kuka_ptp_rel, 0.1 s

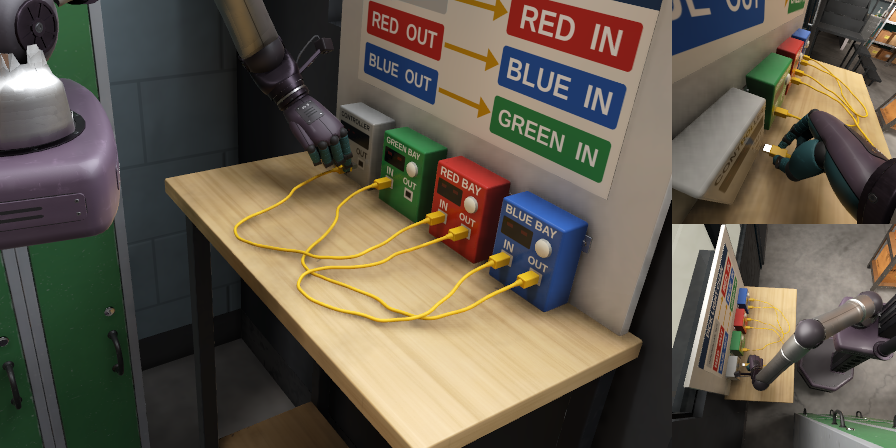R joints -45 70 0 70 127 -60 -9, 567 298 933, 42 7 -91, 15 -99 -1, 3, tips 15 34 124, 16 58 125, 6 45 63, -10 43 56, -22 42 51. Torso joints 851. Base. Camera 90 -689 1413, 38 79 -48, 91 -41 5

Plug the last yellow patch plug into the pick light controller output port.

PTP_REL {A1 0.44, A2 0.93, A3 0.34, A4 -2.21, A5 0.99, A6 -1.64, A7 -0.54}
GRIP(0.0)
